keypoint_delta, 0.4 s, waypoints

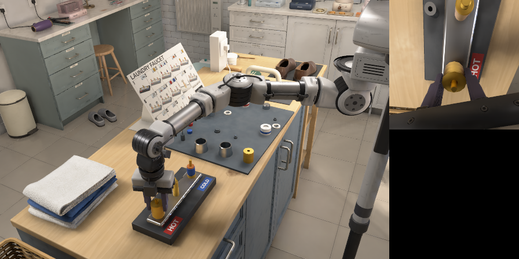R -148 748 764, 0 100 0, 99 0 -16, 37. Base. Camera 838, -3 54 84, 100 5 0

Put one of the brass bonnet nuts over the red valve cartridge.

R500500500490500502510500498 B500500500
